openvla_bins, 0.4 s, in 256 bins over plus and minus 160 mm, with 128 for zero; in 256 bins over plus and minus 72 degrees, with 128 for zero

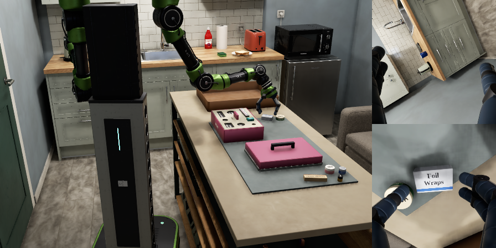R 466 -70 2193, 2 93 37, -90 -14 40, 69, tips 0 -44 145, 12 42 147, -12 43 147. L -625 -388 2362, 16 8 98, -46 89 0, 126, tips 0 75 145, 12 -74 147, -12 -74 147. Base. Camera 827, -2 -93 -38

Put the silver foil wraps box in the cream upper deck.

128 143 132 128 128 128 138 128 129 128 128 126 128 128 127 128 128 128 128 128 128 128 255 128 128 128 128 128 128 128 128 128 128 128 128
